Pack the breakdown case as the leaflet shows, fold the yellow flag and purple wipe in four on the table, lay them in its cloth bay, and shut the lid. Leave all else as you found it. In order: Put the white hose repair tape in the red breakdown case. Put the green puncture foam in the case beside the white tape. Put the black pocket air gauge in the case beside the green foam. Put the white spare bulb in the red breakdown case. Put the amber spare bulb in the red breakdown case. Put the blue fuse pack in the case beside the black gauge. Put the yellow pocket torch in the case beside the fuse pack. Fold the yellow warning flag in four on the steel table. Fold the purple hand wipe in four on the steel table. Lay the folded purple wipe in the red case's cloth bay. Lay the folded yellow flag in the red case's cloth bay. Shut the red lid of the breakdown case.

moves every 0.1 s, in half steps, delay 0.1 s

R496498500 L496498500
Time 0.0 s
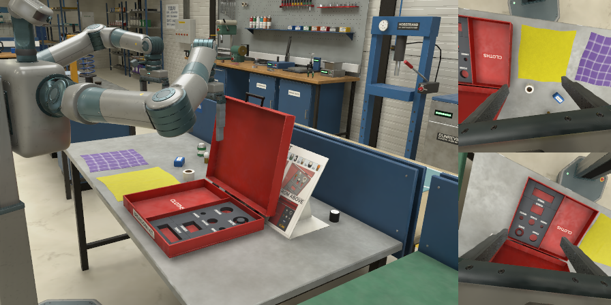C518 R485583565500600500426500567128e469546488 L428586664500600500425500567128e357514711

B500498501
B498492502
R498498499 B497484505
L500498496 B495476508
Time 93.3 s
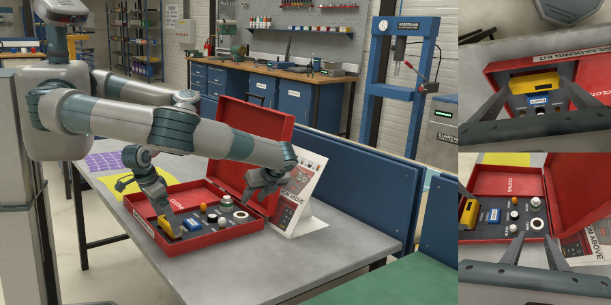C518 R525631549475575561592500538047e474551464 L458654546531593520446500584119e465567609

L496508500
L497510501
L497510501
L497510501
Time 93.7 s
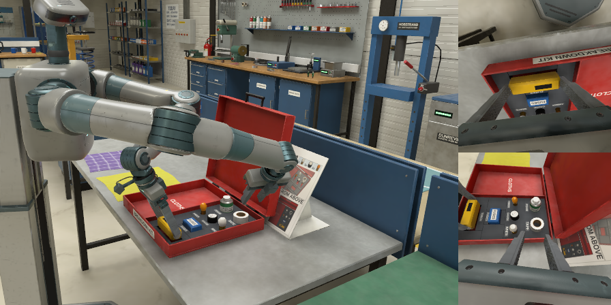C518 R525631549475575561592500538047e474551464 L458656546532593520446500584119e465567608

L497510501
L497510501
L497510501
L499510502
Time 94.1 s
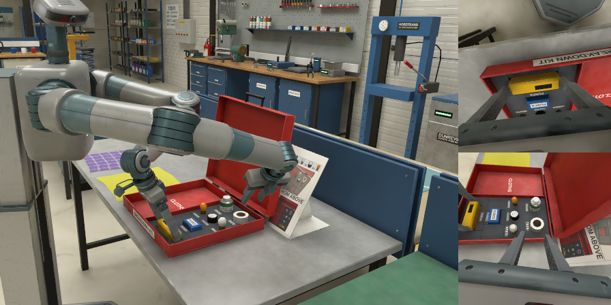C518 R525631549475575561592500538047e474551464 L458658546532593520447500585119e465569608

L499510502
L498508503
L496504502
L496502502
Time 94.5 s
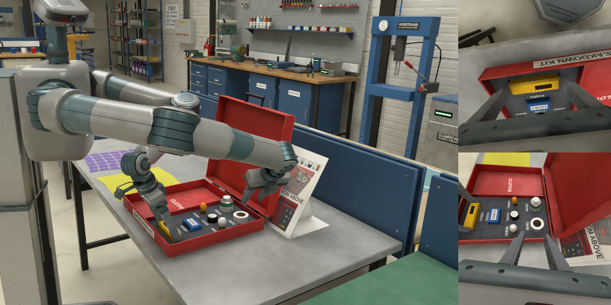C518 R525631549475575561592500538047e474551464 L458660546532593520447500585120e464570608

hold
hold
L499498502
hold
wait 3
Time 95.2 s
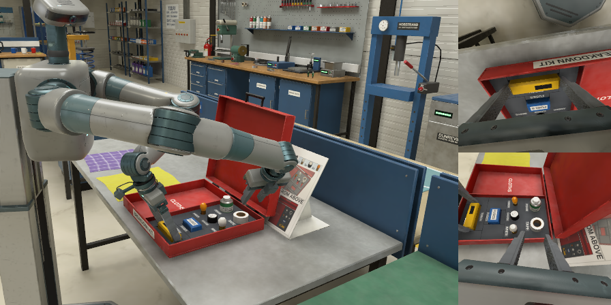C518 R525631549475575561592500538047e474551464 L458660546532593520447500585119e464570608

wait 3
L497498501500500500510
hold
R496498502 L497496501
R489498514496482491500 L496470502
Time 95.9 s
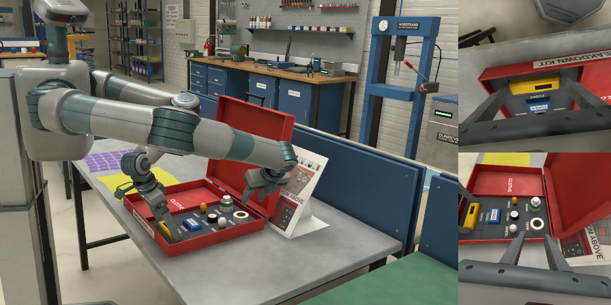C518 R525631549475575561592500538047e474551464 L458660546532593520447500585128e464570608

R479500527492458479497 L498436503
R472502541487438468500 L498400503
R468504544483430466500 L499380509500500500493
R469502546485428464500e534470571 L496386526496500507500
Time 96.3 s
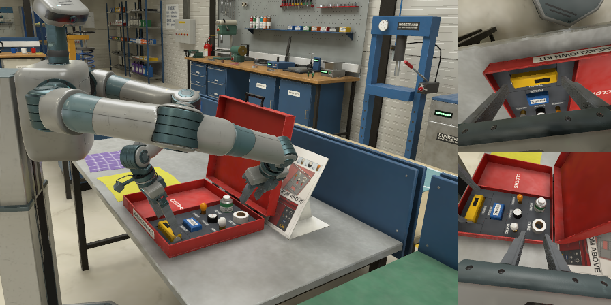C518 R522632552472580553584493555044e477550468 L458652546532593520447500585128e465565609

R471502543485428464496 L492406547490500515493
R472502544485428464500 L488440575483500527500
R474502545483428463500 L486468598478500536493
R474502545483428463500 L484488613475498541500
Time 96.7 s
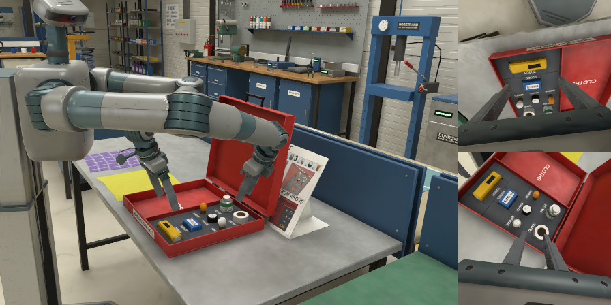C518 R518633559471590533552485584040e481544478 L457635552525596515447500585114e468556621

R476500546483428463497 L482498616476498542493
R476500546485428464500e516462569 L483500588483500532500
R476498546485428464500 L488498549488500519493
R479498546485428464500 L492498516
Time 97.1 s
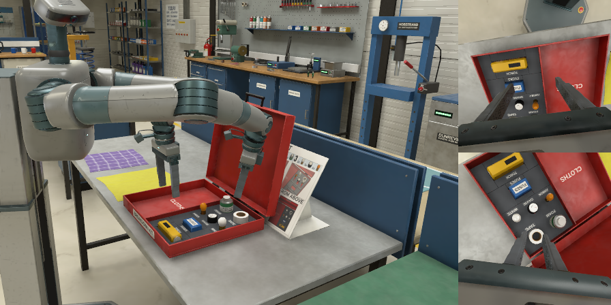C518 R514633567481597514510488599037e484538489 L455634571503600502446500584100e469560652

R480498544485430464500 L496498502499500502493
R485498535488446474500
L499500502502500501493
hold
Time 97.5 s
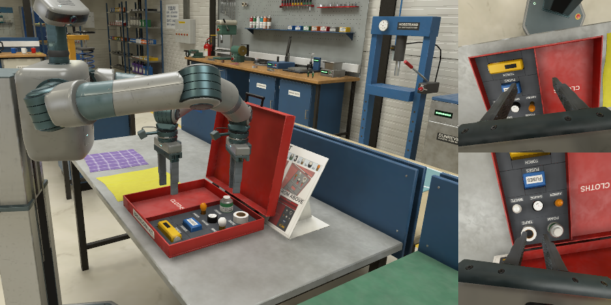C518 R511633574498600501469498595037e486532500 L454634572500600499447500584086e468561656

L499498502500500500493
L498498499
L497498501501500498493
L497498501
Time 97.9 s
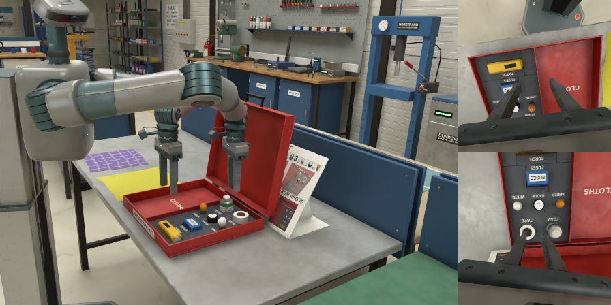C518 R511633575500600500465500594037e486531501 L454634573499600500446500584072e468561656

L497498501500500500493
hold
L499498502500500500493
B497504500
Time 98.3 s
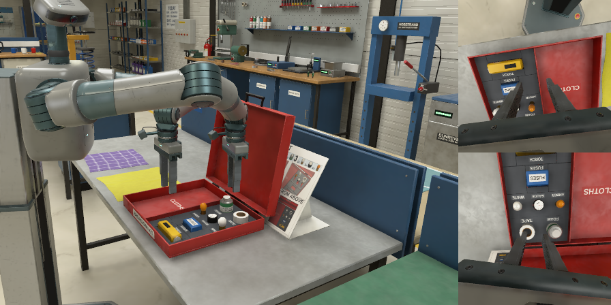C518 R511633575500600500465500594037e486531501 L454634572499600500446500584058e468561656

L497498501500500500493 B493511500
B487519500
L493496507498500499493 B482527500
B478535501
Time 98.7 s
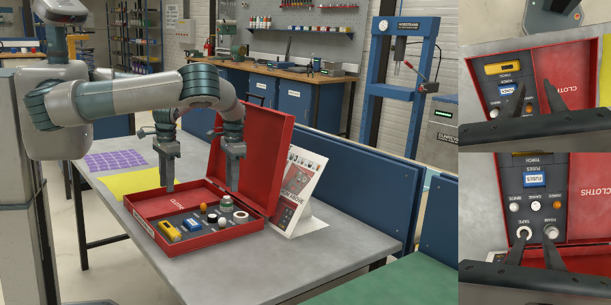C518 R508634578499600500465499594037e482531505 L451634575499600500447499584044e465561659

L495498504 B474541501
B470546500
B467550500
B465554500
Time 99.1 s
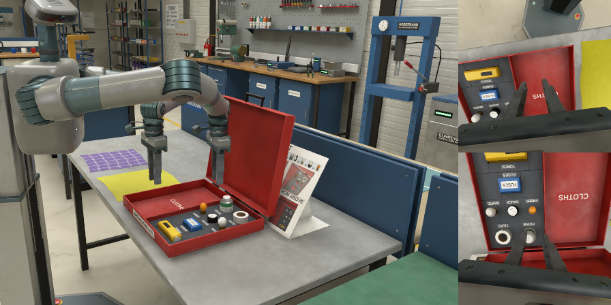C518 R494633594500600500465500594037e469531520 L437634591499600500446500584037e451561675

L497498501500500500497 B463557501
L498498503500500500497 B461559501
L498498503 B461559501
B462558500
